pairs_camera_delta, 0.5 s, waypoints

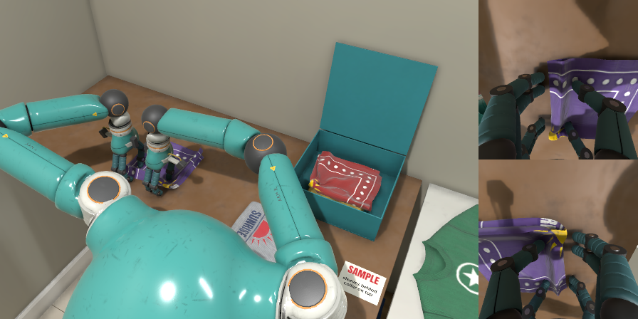R -217 66 1227, -6 70 71, -48 61 -64, 42, tips 0 -30 146, 12 29 146, -12 29 146. L -309 30 1266, 5 74 67, 48 -60 63, 42, tips 0 30 145, 12 -29 146, -12 -29 147. Base. Camera 897, 0 -74 -68

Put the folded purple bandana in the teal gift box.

R: position x=+1 y=+2 z=+4 rotation rx=-0.5 ry=-0.3 rz=+0.4 grip=-10 thumb thumb_x=+0 thumb_y=+5 thumb_z=+0 index index_x=+0 index_y=-5 index_z=+0 middle middle_x=+0 middle_y=-5 middle_z=+0 | L: position x=+1 y=+0 z=+2 rotation rx=+0.0 ry=+0.2 rz=-0.2 grip=-10 thumb thumb_x=+0 thumb_y=-5 thumb_z=+0 index index_x=+0 index_y=+5 index_z=+1 middle middle_x=+0 middle_y=+6 middle_z=+0
